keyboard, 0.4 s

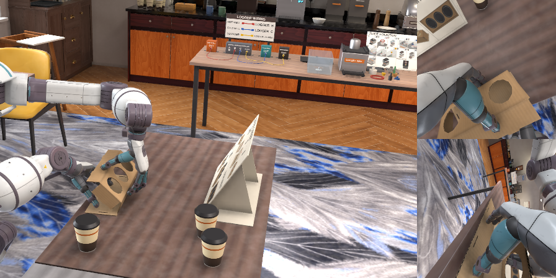R -338 896 1602, 65 76 -3, 7 -2 100, 118, tips 21 -14 152, 29 120 156, 6 130 154. L -273 831 1599, -68 73 6, -73 -68 6, 109, tips 22 6 154, 30 -123 154, 6 -123 154. Base. Camera 921, 2 38 92, 100 -6 0

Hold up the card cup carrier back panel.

R> x1 index 0 -3 0 L> x1 index -1 0 0
